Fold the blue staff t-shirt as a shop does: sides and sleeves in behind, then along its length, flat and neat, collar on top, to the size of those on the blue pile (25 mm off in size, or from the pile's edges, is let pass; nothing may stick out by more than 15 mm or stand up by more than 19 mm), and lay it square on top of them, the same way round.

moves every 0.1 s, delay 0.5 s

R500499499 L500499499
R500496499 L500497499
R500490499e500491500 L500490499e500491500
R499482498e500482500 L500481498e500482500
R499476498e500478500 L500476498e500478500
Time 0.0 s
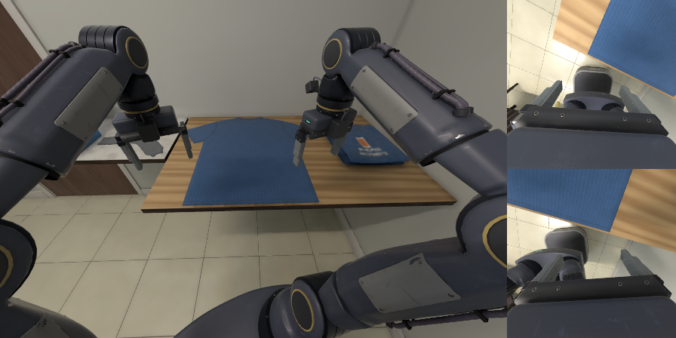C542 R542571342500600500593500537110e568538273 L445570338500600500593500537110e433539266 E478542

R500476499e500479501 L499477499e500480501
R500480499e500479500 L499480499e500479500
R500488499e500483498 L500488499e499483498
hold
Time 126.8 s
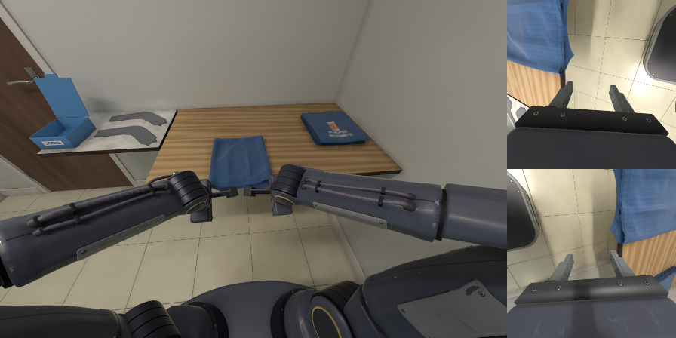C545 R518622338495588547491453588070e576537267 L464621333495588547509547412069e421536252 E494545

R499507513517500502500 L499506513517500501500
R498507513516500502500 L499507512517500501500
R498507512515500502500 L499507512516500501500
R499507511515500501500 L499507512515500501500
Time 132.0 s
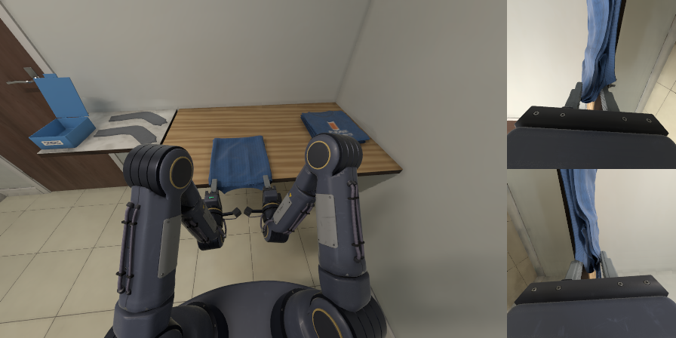C545 R513636374491503599500400503033e544561325 L461636369491504599501600496034e457557310 E494545

R500501499500500500495 L500501499
hold
hold
hold
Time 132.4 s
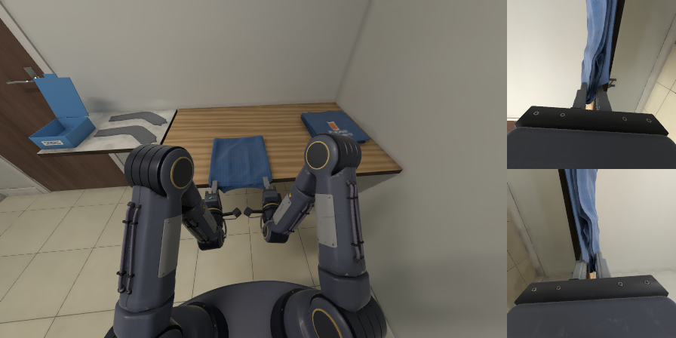C545 R513637374491503599500400503010e544561325 L461637369491504599501600496010e458557310 E494545

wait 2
R500496500498500500500 L500496500499500500500
R500492500497500500500 L500492500497500500500
R500490500496500499500 L500490500496500500500
R499489500495500499500 L500489500495500499500
R500487501494500500500 L500488500494500499500
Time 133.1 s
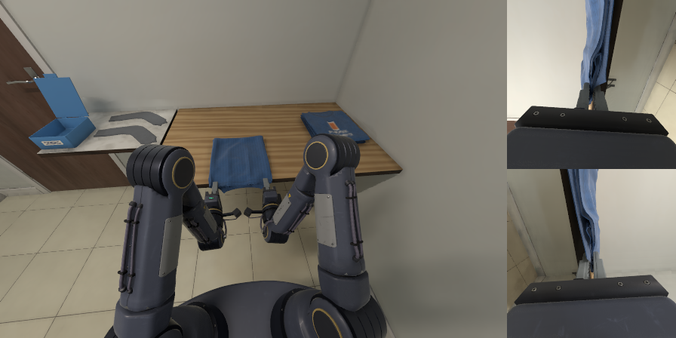C545 R513637374491503599500400503006e544562326 L461637369491504599501600496008e458558311 E494545

R500486501493500500500 L500486501493500499500
R500486502493500499500 L499485502493500499500
R499485502493500499500 L499485502492500499500
R499484502492500499500 L499485502491500500500
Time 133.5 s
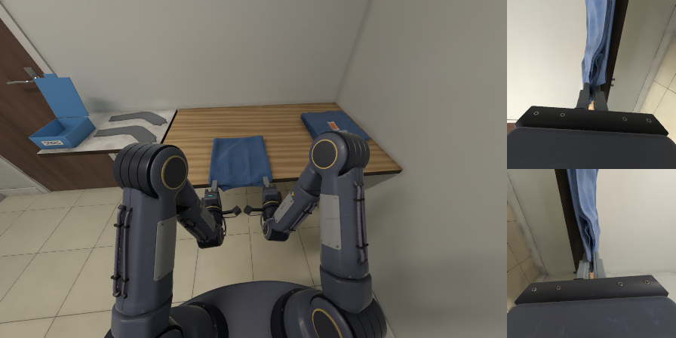C545 R513635374491508599499400508006e546557322 L461635370491507599501600493008e455553307 E494545

R500483502491500499500 L499484503491500500500
R500484504490500499500 L499483504491500499500
R500484505490500499500 L500483504490500499500
R500483505489500499500 L499483505489500499500
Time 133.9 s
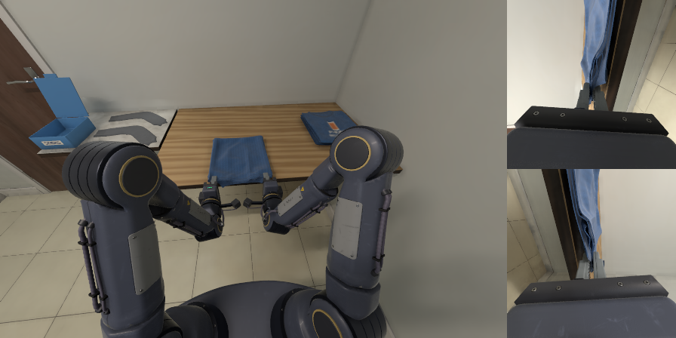C545 R513630375491517598498402517006e552549312 L461630371491517598502598483008e449545296 E494545

R500483505489500499500 L499483506489500499500
R499483506489500499500 L499483506490499499500
R499483506489500499500 L499483506490500499500e502495484
R500484506490500499500 L499484506490500499500
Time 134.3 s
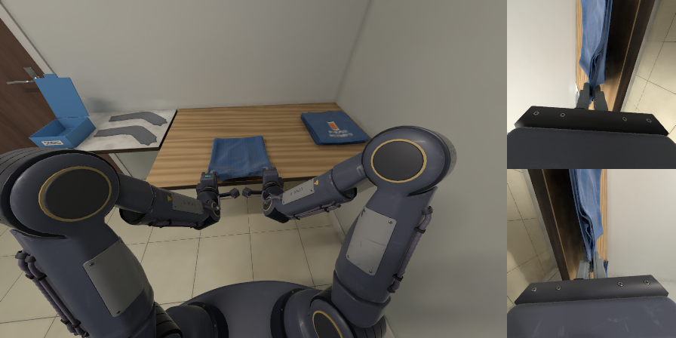C545 R513623377491530595497405530006e559542300 L461623372491530595503595470008e442538284 E494545

R500484507490500499500 L499484507490500499500
R499485507490500499500 L499485507490500499500
R499485506490500499500 L499485506490500499500
R499487505491500499500 L499487506490500499500
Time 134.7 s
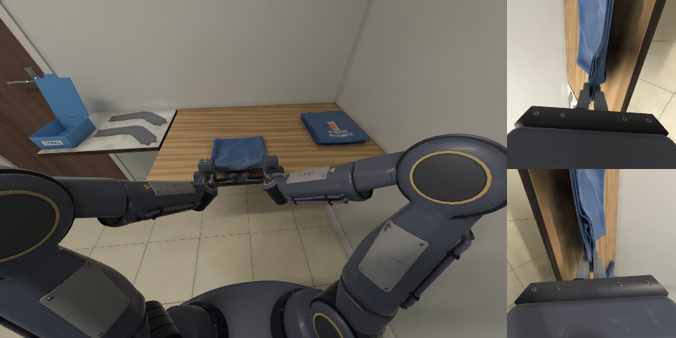C545 R513616380492545589496411545006e563538290 L461616375491545589504589455008e439535274 E494545

R499488505491500499500 L500488505491500499500
R500489506491500499500 L499488506492500499500
R500490505492500499500 L499490505493500500500
R500490505493500499500 L500491505493500500500
